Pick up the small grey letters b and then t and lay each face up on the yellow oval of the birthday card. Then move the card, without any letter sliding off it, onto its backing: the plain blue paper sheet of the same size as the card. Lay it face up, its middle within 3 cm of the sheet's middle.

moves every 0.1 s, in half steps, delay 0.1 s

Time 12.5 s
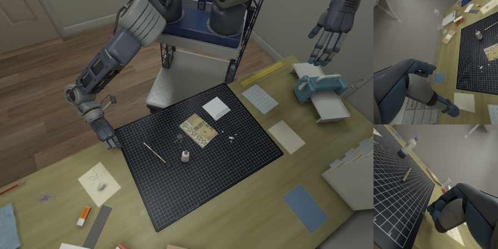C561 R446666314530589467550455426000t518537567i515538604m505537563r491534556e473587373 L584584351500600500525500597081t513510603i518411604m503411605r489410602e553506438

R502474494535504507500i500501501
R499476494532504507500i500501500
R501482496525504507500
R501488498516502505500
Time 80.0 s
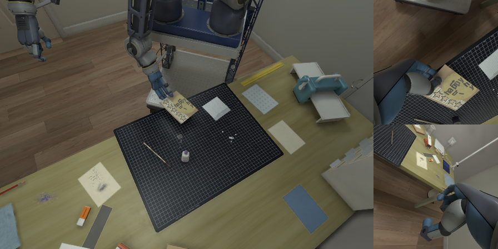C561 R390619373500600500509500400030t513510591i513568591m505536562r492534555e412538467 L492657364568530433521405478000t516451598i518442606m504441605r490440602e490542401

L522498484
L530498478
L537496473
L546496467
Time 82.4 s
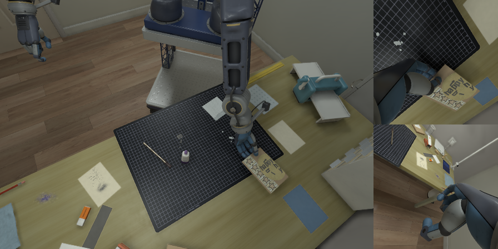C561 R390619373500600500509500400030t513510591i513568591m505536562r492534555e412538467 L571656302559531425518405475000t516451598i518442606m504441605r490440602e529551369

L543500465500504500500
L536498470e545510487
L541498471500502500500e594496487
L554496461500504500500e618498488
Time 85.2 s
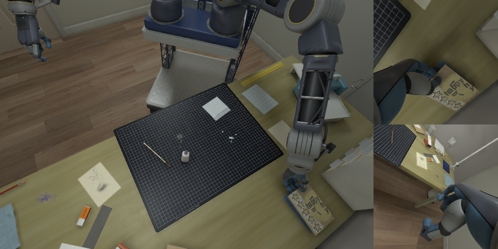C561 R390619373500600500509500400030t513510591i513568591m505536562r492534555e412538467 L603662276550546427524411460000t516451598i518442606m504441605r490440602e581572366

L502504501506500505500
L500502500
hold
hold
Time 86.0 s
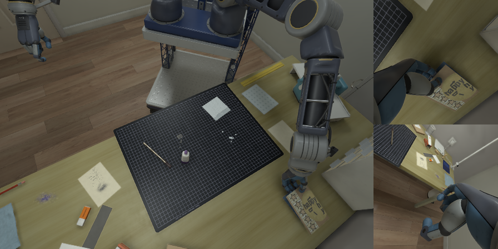C561 R390619373500600500509500400030t513510591i513568591m505536562r492534555e412538467 L603663276549550428526414457000t517454599i518441606m503440605r490439602e583574365

Lt501503501r500499500
Lt500503501i500499500m500499500r500499500
Lt499503501i500499500m500499500r500499500
Lt499503501i500499500r500499500
Lt499503501i500499500m500499500r500499500
Lt499503501i500499500m500499500r500499500
Lt499503501i500499500m500499500r500499500
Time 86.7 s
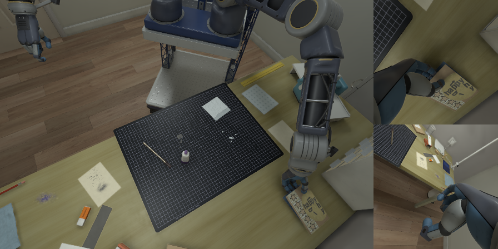C561 R390619373500600500509500400030t513510591i513568591m505536562r492534555e412538467 L603663276549550428526413457008t517459601i518439606m503439605r489437602e583574365

Lt499503501i500499500m500499500r500499500
L502498501503500500500t497517503i500498500m500497500r500499500
L503498500509500505500t497518503r500499500
L501496498514500508500t497517502
L503496500511500509500
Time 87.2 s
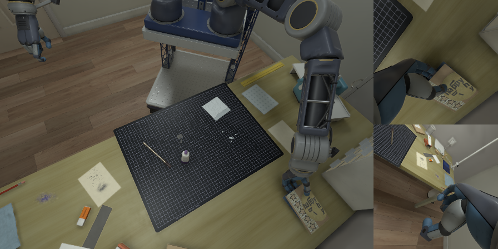C561 R390619373500600500509500400030t513510591i513568591m505536562r492534555e412538467 L603663276548553430527415455023t514472604i518437606m503436605r489436602e583576365

L500496500505500504500
Lt500502500
hold
hold
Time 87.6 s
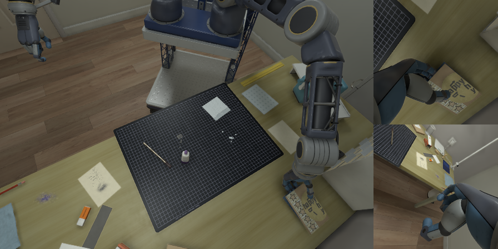C561 R390619373500600500509500400030t513510591i513568591m505536562r492534555e412538467 L603663276546558433530419451033t513481605i518437606m503435605r489436602e584579365

L501494498t500510499i500493499m500494500r500493500
L504492495t500522499i500481499m500483500r500484501
L504492495t500527499i500478499m500479501r500477500
L504494498m500481499r500481499
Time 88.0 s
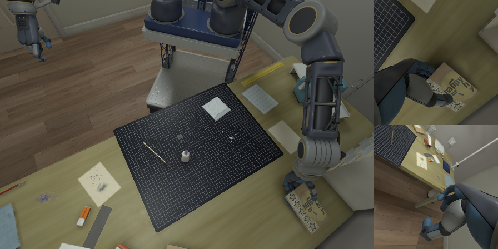C561 R390619373500600500509500400030t513510591i513568591m505536562r492534555e412538467 L604662275546558433530418451058t513495605i518425606m503425606r489425603e584579365

L503494500m500490499
L502498501i500492498m500492499
L503498500i500493498m500493499r500495499
L503498500i500494498
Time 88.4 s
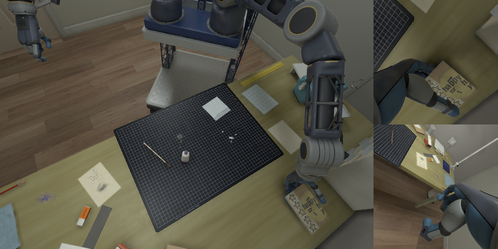C561 R390619373500600500509500400030t513510591i513568591m505536562r492534555e412538467 L604661274546558433530418451081t513510603i518413605m503413606r489412602e584579365

L501498498i500495498m500494499r500497499
L501496498502500501500
L501496498r500499500
L503496500i500501500r500501500
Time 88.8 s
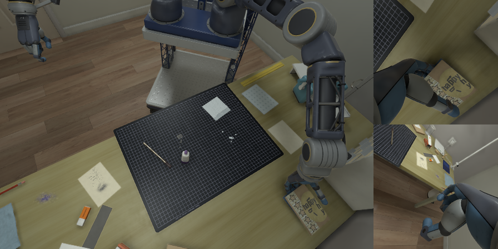C561 R390619373500600500509500400030t513510591i513568591m505536562r492534555e412538467 L604660273546559433531419450081t513510603i518409604m503409605r489408601e583580364

L503494500m500498499
L502492497i500501500m500499499r500502500
L502492497m500502500
L501494498m500503501
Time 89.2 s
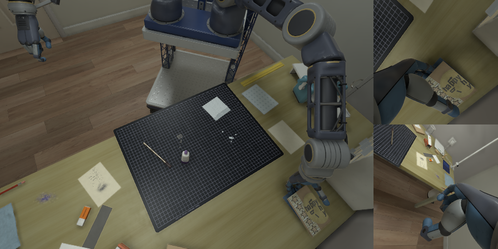C561 R390619373500600500509500400030t513510591i513568591m505536562r492534555e412538467 L605659273546559433531419450081t513510603i518414605m503407604r489410602e583580364

Lm500503501
hold
L498496506
L495496513
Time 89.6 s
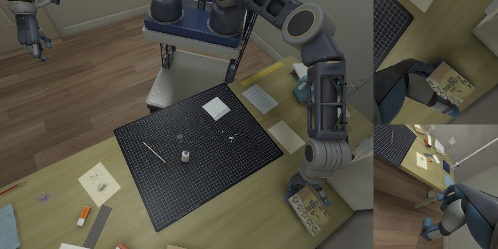C561 R390619373500600500509500400030t513510591i513568591m505536562r492534555e412538467 L605659273546559433531419450081t513510603i518414605m503410605r489410602e583581364

L488498521
L483498528
L483498528
L490498523
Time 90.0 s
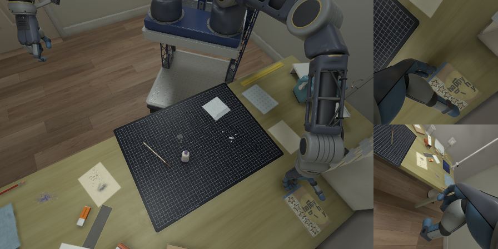C561 R390619373500600500509500400030t513510591i513568591m505536562r492534555e412538467 L602659277546558433531419450081t513510603i518414605m503410605r489410602e584575366

hold
hold
hold
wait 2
L499498502
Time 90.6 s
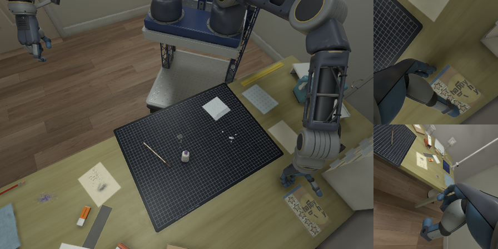C561 R390619373500600500509500400030t513510591i513568591m505536562r492534555e412538467 L601659279546559433531419450081t513510603i518414605m503410605r489410602e584572367

hold
L499498502
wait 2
L496494505
L495490509
L492482517
L487474523
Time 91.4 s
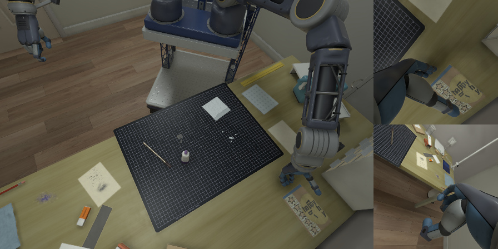C561 R390619373500600500509500400030t513510591i513568591m505536562r492534555e412538467 L600657281546559433531419450081t513510603i518414605m503410605r489410602e584569368

L481466534
L475460544
L469454552
L466454557
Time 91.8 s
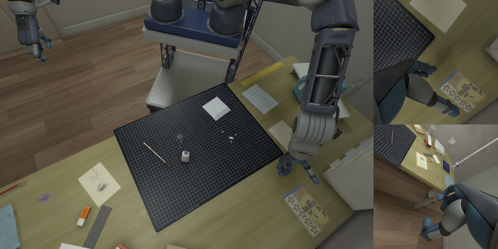C561 R390619373500600500509500400030t513510591i513568591m505536562r492534555e412538467 L596650288546558433531419450081t513510603i518414605m503410605r489410602e584560371

L467456555
L470460548
L476468540
L481476531
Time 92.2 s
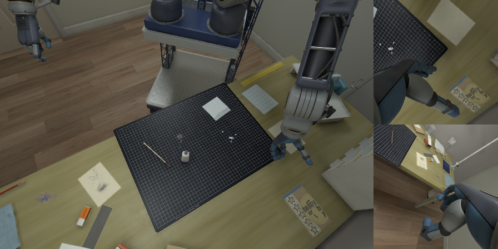C561 R390619373500600500509500400030t513510591i513568591m505536562r492534555e412538467 L589642298546558433531419450081t513510603i518414605m503410605r489410602e580545378

L488482521
L492488514
L497494508
hold
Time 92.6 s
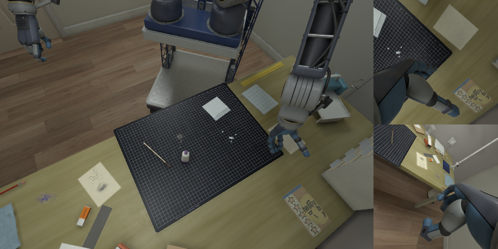C561 R390619373500600500509500400030t513510591i513568591m505536562r492534555e412538467 L586639302546558433531419450081t513510603i518414605m503410605r489410602e578540382

hold
hold
hold
hold
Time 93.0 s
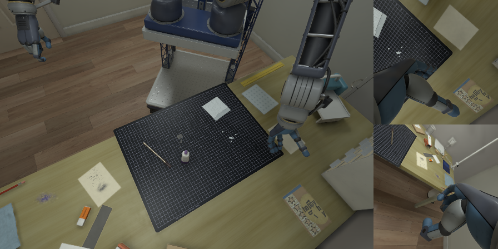C561 R390619373500600500509500400030t513510591i513568591m505536562r492534555e412538467 L586639302546559433531419450081t513510603i518414605m503410605r489410602e578540382

hold
hold
hold
hold
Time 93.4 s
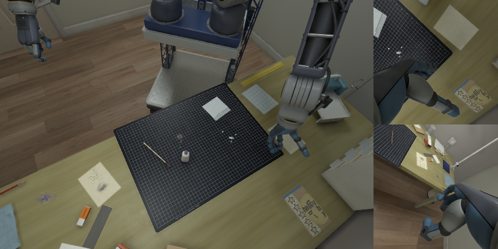C561 R390619373500600500509500400030t513510591i513568591m505536562r492534555e412538467 L586639302546559433531419450081t513510603i518414605m503410605r489410602e578540382

done
